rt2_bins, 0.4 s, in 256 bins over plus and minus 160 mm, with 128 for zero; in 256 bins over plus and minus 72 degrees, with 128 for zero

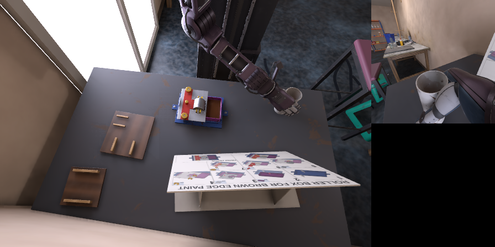R 140 245 69, -44 54 -72, 77 64 2, 81, tips 13 -8 104, 17 85 106, 3 86 106, -11 86 102, -23 85 87. Base. Camera 574 -94 694, -41 -7 -91, -13 99 -1

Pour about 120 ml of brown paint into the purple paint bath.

0 134 121 132 128 128 128 0 128 128 128 128 129 128 128 128 128 128 128 128 128 128 128 128 128 128
